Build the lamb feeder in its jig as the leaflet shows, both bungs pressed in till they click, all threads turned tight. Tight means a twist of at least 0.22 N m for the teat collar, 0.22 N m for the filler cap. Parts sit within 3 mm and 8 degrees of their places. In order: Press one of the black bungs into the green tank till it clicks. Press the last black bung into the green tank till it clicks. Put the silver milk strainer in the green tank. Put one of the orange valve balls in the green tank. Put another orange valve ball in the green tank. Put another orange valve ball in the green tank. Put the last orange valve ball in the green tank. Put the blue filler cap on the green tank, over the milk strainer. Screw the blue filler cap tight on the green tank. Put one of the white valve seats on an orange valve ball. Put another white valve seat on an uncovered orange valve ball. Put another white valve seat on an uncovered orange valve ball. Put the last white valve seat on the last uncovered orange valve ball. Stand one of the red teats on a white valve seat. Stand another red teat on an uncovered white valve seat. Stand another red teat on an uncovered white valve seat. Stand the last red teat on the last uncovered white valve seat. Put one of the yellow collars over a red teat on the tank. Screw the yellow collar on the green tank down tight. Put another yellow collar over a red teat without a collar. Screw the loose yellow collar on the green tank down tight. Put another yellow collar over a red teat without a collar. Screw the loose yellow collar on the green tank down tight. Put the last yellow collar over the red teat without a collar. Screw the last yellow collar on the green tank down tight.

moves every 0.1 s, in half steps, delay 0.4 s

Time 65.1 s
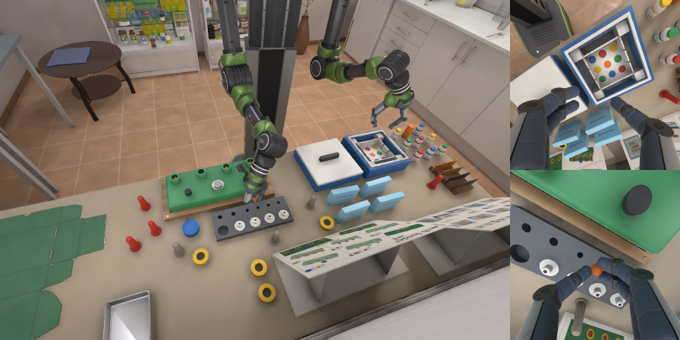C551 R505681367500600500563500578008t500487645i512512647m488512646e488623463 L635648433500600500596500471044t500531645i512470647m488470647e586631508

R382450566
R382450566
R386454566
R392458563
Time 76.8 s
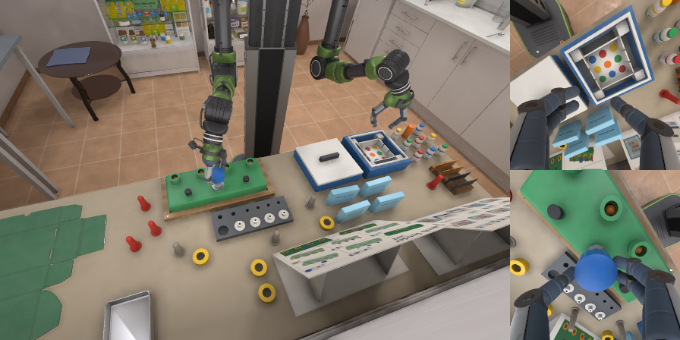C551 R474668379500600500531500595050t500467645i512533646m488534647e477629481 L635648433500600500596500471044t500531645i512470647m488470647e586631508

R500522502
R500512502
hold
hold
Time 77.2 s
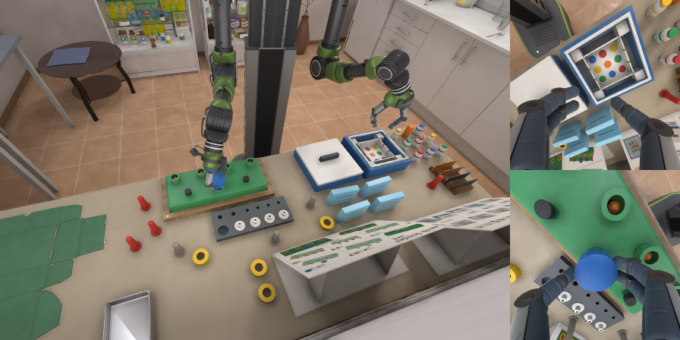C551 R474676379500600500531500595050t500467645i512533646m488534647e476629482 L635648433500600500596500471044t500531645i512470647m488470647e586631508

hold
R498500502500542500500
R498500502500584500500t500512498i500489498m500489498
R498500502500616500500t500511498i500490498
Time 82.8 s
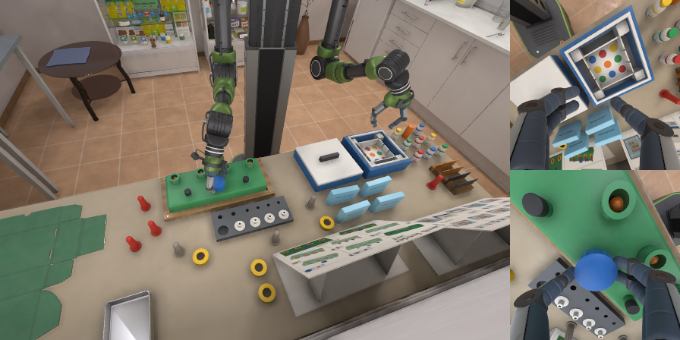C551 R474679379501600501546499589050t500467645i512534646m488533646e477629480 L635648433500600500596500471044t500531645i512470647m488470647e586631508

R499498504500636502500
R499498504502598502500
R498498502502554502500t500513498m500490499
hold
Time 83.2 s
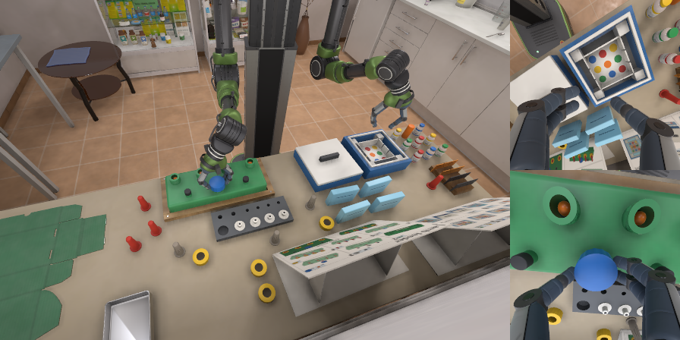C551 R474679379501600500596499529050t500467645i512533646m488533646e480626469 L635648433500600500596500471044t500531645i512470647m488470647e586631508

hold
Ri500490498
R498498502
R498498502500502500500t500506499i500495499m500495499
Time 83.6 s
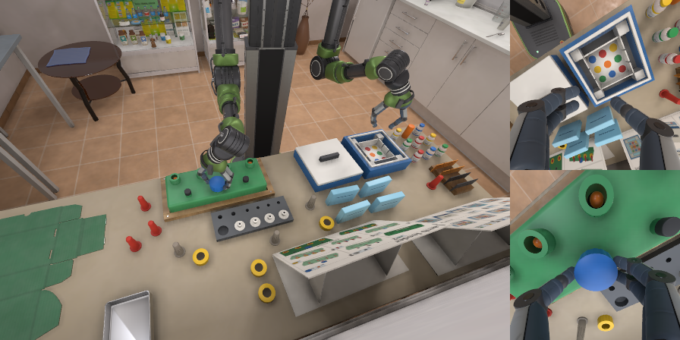C551 R473679380500600500597500477050t500467645i512534646m488533646e480623462 L635648433500600500596500471044t500531645i512470647m488470647e586631508

R500498502500504500500t500499500i500499500m500499500
Rt500498500i500501500m500501500
R500498502500504500500t500497500i500502500m500502500
R498498502500478500500t500497500i500504500m500504500
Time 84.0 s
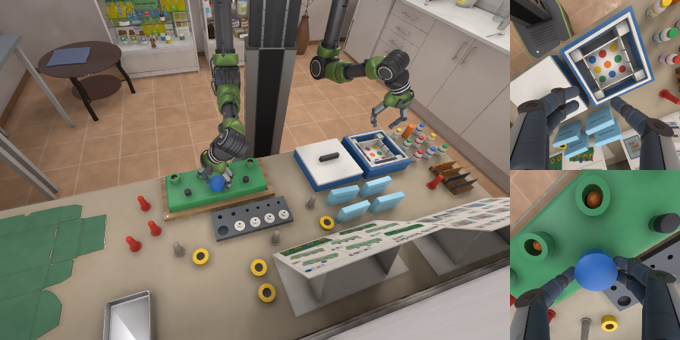C551 R473679380500600500597500476050t500467645i512534646m488534647e480623461 L635648433500600500596500471044t500531645i512470647m488470647e586631508

R498500502500432500500i500503500
R500500500500390500500t500498500m500502500
R500500502500364500500
R500498502498356500500t500499500
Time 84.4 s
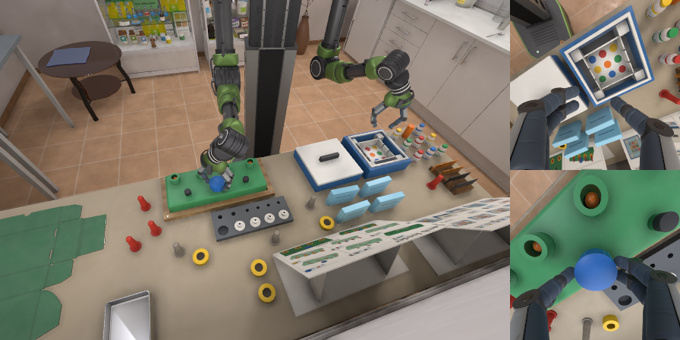C551 R473679380500600500597500476056t500463645i512536646m488536647e480623461 L635648433500600500596500471044t500531645i512470647m488470647e586631508

R498498502498354500500
R500498500498354500500
R500498498496354501500
R500498498496380499500t500505500i500495500m500495500
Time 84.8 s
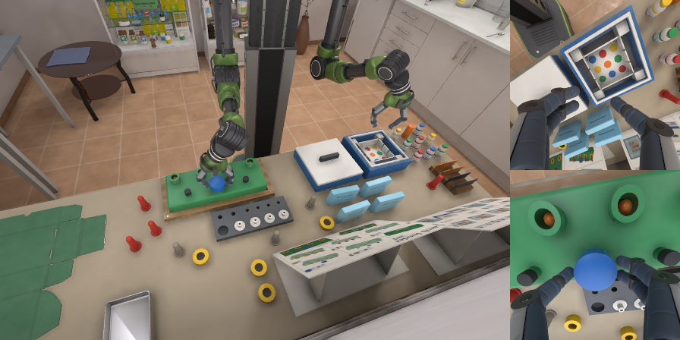C551 R474679380501600501591499542059t500462645i512538646m488538647e479627472 L635648433500600500596500471044t500531645i512470647m488470647e586631508

hold
Rt500505500i500495500m500495500
Ri500498500m500498500
R498498502498522500500t500508498i500493499m500493498
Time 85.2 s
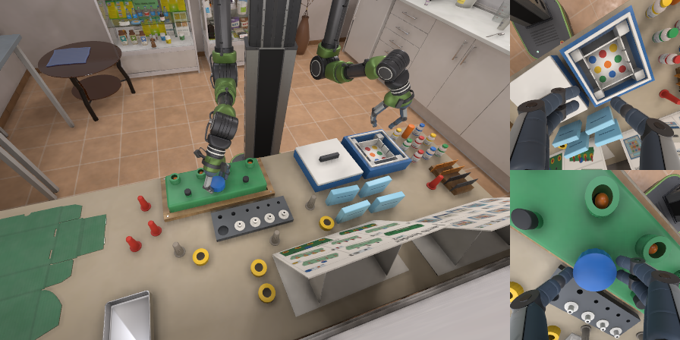C551 R474679379500600502532499595058t500462645i512537646m488537647e477629482 L635648433500600500596500471044t500531645i512470647m488470647e586631508

R496500503500566500500t500515497i500488498m500488498
R498500502500608500500t500516496i500486497m500486497
R498498502500632500500t500517496i500486497m500486497
R498498502498642502500t500516497i500487498m500487498
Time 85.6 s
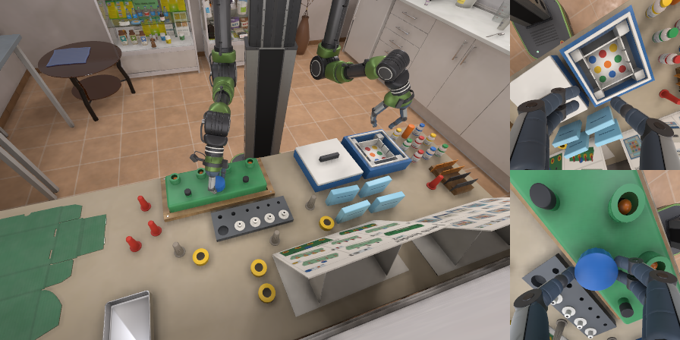C551 R474679379500600500521500598052t500466645i512535647m488535647e476629483 L635648433500600500596500471044t500531645i512470647m488470647e586631508

R498498502498644502500t500515497i500488498m500488498
R498498502500644502500t500514497i500489498m500489498
R498498502500644502500t500513497
R498498502500620502500t500507499i500495499m500495499
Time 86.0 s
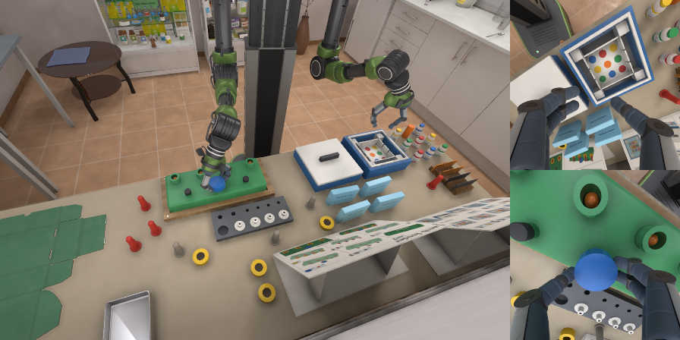C551 R474679379501600501576499564050t500467645i512534646m488533646e478628477 L635648433500600500596500471044t500531645i512470647m488470647e586631508

R498498502500578502500t500501500i500499500m500500501
R498498502502538500500t500499500i500501500m500501500
R500498502502514500500t500497500i500502500m500502500
R500498502502480500500t500497500i500503500m500503500
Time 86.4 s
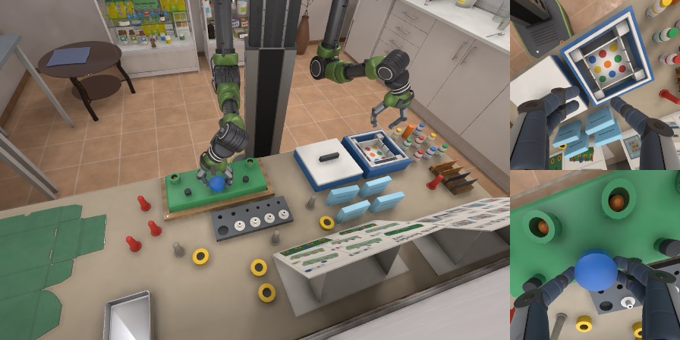C551 R473679380500600499600500490050t500466645i512534646m488533646e480624464 L635648433500600500596500471044t500531645i512470647m488470647e586631508

R500498500500432500500
R500500500500390498500t500498500m500502500
R500500502500364500500t500498500
R498498502498356500500
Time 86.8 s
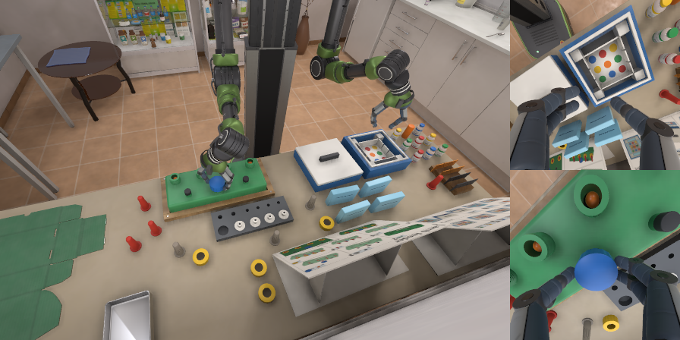C551 R473679380500600500597500476055t500464645i512536646m488536647e480623461 L635648433500600500596500471044t500531645i512470647m488470647e586631508

R498498502498354500500
R500498500498354500500
R500498500498354500500
R500498498496380499500t500505501i500495501m500495500
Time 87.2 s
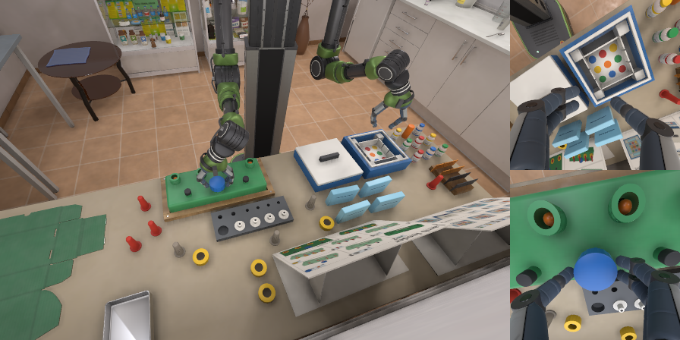C551 R474679380501600501591499542059t500462645i512538646m488538647e479627472 L635648433500600500596500471044t500531645i512470647m488470647e586631508

R498496498494426499500
Rt500505500i500495500m500495500
R500498500498492498500i500497499
R500498500500524498500t500509497i500492498m500492498
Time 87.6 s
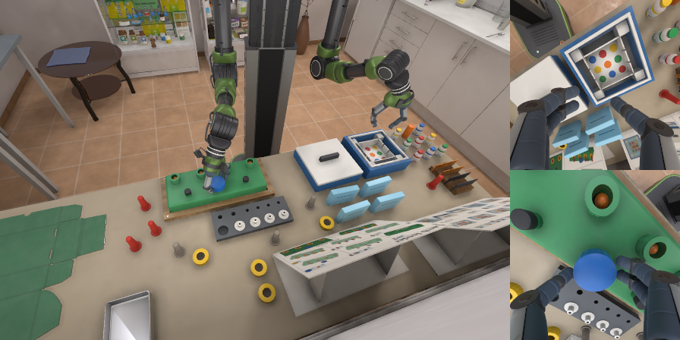C551 R474679380500600502532498595058t500462645i512537646m488537647e477629481 L635648433500600500596500471044t500531645i512470647m488470647e586631508

R498500502500568500500t500515496i500487497m500487497
R498500502500608500500t500515496
R498498502500632500500t500515497i500487498m500487498
R498498502498640502500m500488498
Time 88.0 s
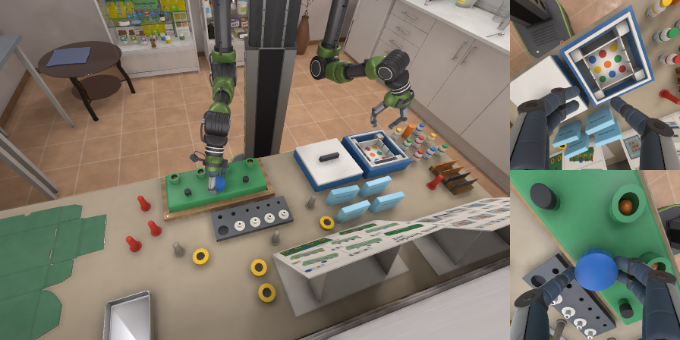C551 R474679379500600500521500598052t500466645i512535647m488535647e476629483 L635648433500600500596500471044t500531645i512470647m488470647e586631508

R498498502498644502500t500514497i500488498
R498498502500644502500t500513497i500489498m500489498
R498498502500644502500
R498498502502620502500
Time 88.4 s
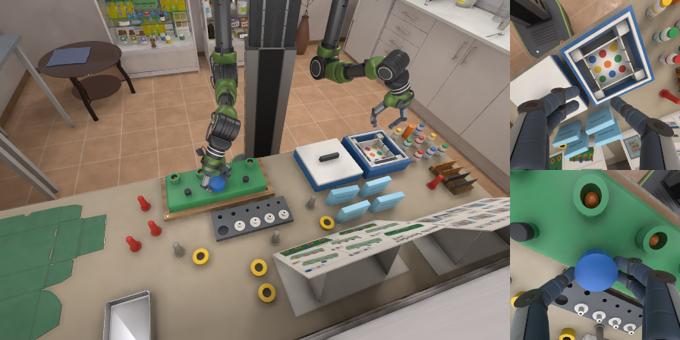C551 R474679379501600500576499564050t500467645i512534646m488534646e478628477 L635648433500600500596500471044t500531645i512470647m488470647e586631508

R498496502502576502500t500512498
Ri500490499
hold
hold
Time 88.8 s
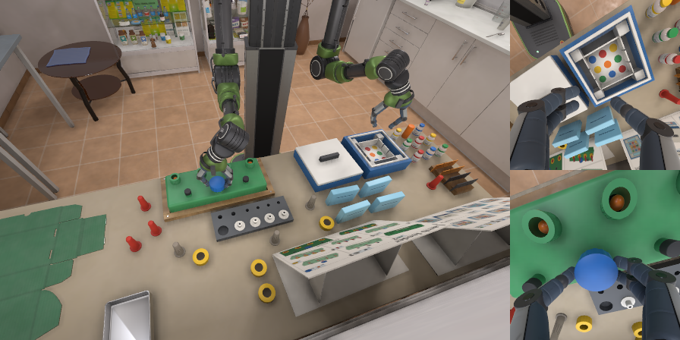C551 R473679380500600499600500491050t500467645i512534646m488534646e480624464 L635648433500600500596500471044t500531645i512470647m488470647e586631508

hold
R500498502500502500500t500509499i500492499m500492499
R500498502500504500500t500503500i500497500m500497500
Rt500499500i500501500m500501500
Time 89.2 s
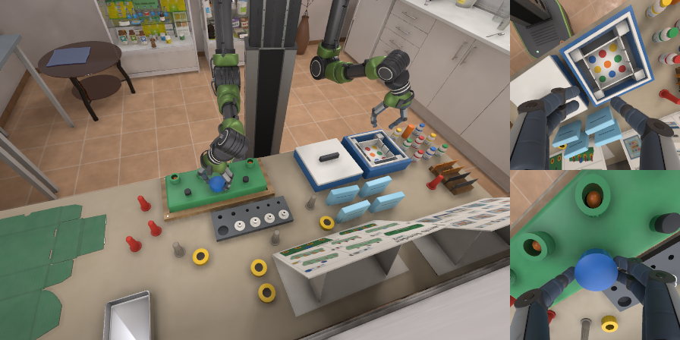C551 R473679380500600500597500476050t500467645i512534647m488534646e480623461 L635648433500600500596500471044t500531645i512470647m488470647e586631508

R500498502500496500500t500498500i500502500m500502500
R500498502500456500500t500497500i500503500m500503500
R500500502500410500500i500503500m500503500
R500500502500374500500t500498500m500502500
R498500502498360500500
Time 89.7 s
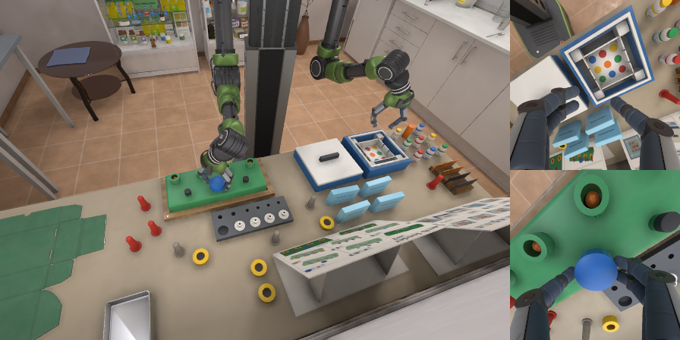C551 R473679380500600500597500474053t500465645i512535647m488535647e480623461 L635648433500600500596500471044t500531645i512470647m488470647e586631508

R498498502498354500500t500498500
R498498500498354500500
R500498500498354500500
R500498498496362499500t500504500i500496500m500496500
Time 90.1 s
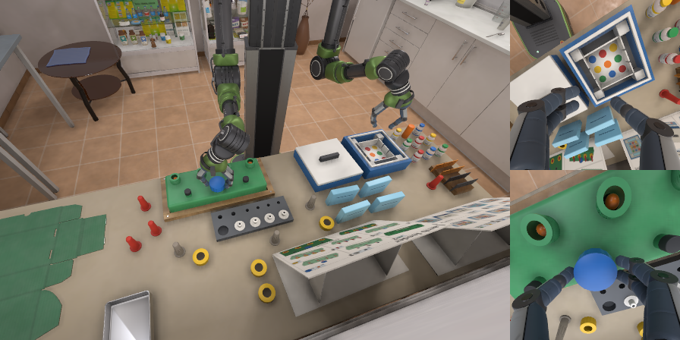C551 R474679379501600501597499523058t500463645i512538647m488537647e479627471 L635648433500600500596500471044t500531645i512470647m488470647e586631508

R500496498496402499500t500505500i500495500m500495500
Rt500505500i500495500m500495500
Rt500502500i500498500m500498500
R498498502498504498500t500508499i500493499m500493499
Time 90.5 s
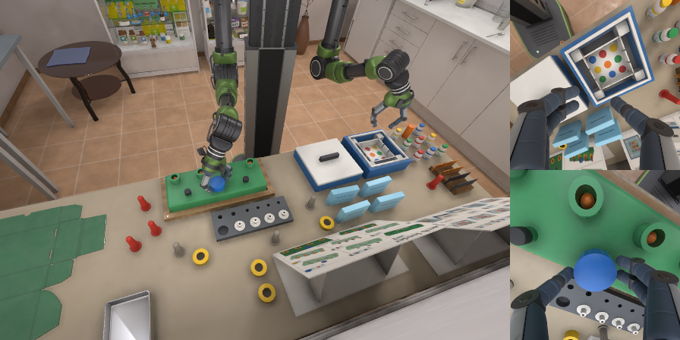C551 R474679380500600502549498587060t500461645i512538647m488538647e477629481 L635648433500600500596500471044t500531645i512470647m488470647e586631508

R498500502500546500500t500514497i500488498m500488498
R498500502500590500500t500517496i500485497m500486497
R498500502500624500500t500514496i500488497m500487497
R498500502498638500500t500514497i500488498
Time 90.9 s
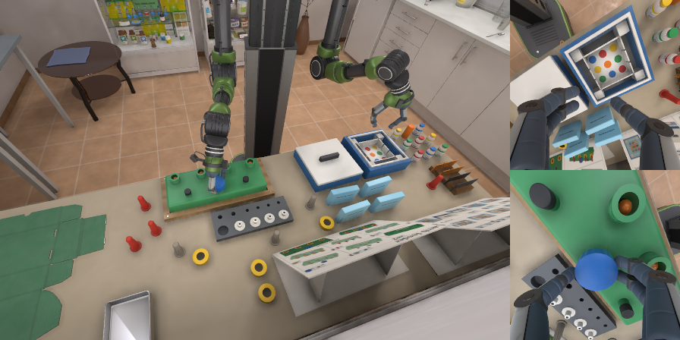C551 R474679379500600500519500598053t500465646i512536647m488535647e476629483 L635648433500600500596500471044t500531645i512470647m488470647e586631508

R498498502498642502500t500513497i500489498m500489498
R498498502500644502500t500512498i500490499m500490499
R498498502500644502500i500491499
R499498504502636502500t500509499i500493499m500493499
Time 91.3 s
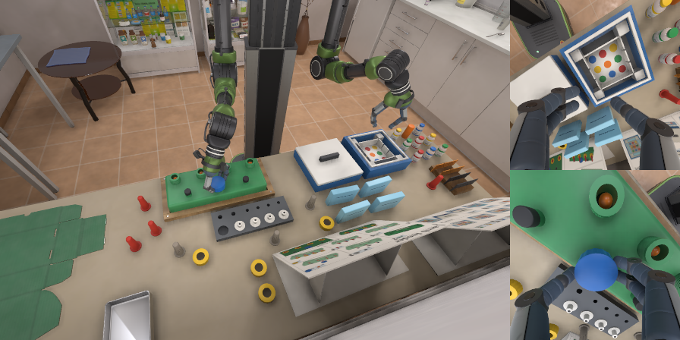C551 R474679379501600501562499578050t500467645i512534647m488533646e478628478 L635648433500600500596500471044t500531645i512470647m488470647e586631508

R499498504502600502500t500503500i500497500m500497500
R498498502502558502500t500499500i500501500m500501500
Rt500498500i500502500m500502500
R498498502502500500500t500497500i500503500m500503500
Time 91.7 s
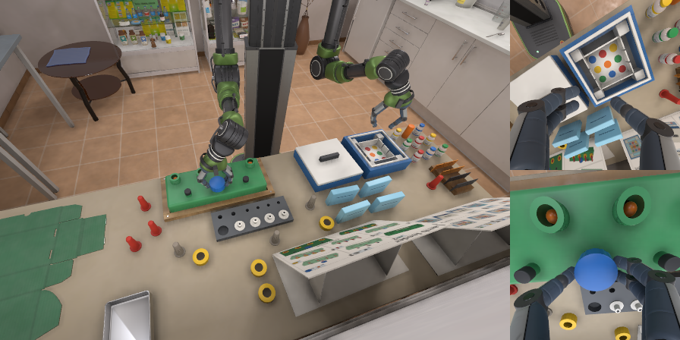C551 R473679380501600499600499509050t500466645i512534647m488533647e480625466 L635648433500600500596500471044t500531645i512470647m488470647e586631508

R500500502500456500500t500497500i500503500m500503500
R500500500500410500500
R500500502500374500500
R500498502500360500500t500499500
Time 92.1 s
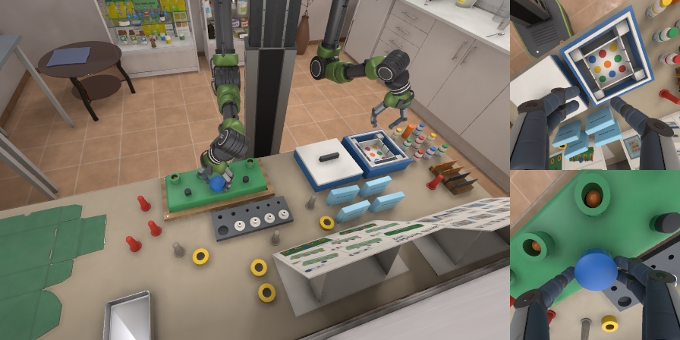C551 R473679380500600500597500474054t500464645i512536647m488535647e480623461 L635648433500600500596500471044t500531645i512470647m488470647e586631508

R498498502498356500500
R500498500498354500500t500499500
R500498500498354500500
R500496498496362499500t500504500i500496500m500496500
